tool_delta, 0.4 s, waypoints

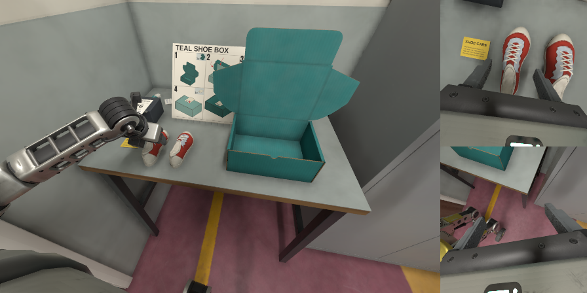R 409 187 73, -21 84 50, 92 0 39, 110. L -233 385 419, -8 84 54, 98 16 -10, 78. Base. Head 17 45. Camera 1275, 0 71 71, 100 0 0

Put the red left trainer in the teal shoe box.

R500500500 L500500526500500500500
